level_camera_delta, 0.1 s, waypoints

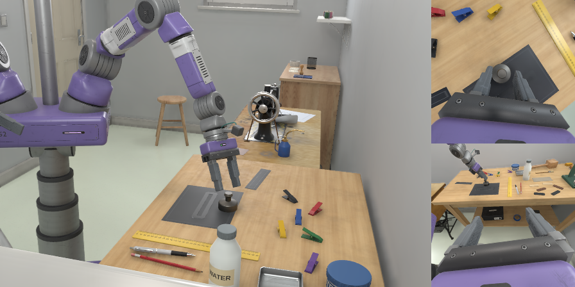R -508 331 1023, 90 40 -16, -13 -10 -99, 94. L 51 478 1082, 26 88 -41, -85 0 -53, 46. Camera 1389, 1 32 95, 100 -4 0

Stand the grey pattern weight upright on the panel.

R500500500 L477446518500501500500
